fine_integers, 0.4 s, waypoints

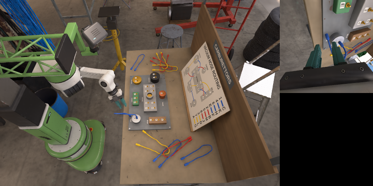R 542 66 116, 38 -36 -85, 92 21 33, 30. Base. Camera 730 -493 1125, -5 55 -84, 100 0 -7
54213,6628,11554,16892,19585,-341,3045,0,0,0

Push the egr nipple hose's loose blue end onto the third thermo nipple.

58138,2904,3274,13689,21853,-1050,3045,-15,0,2
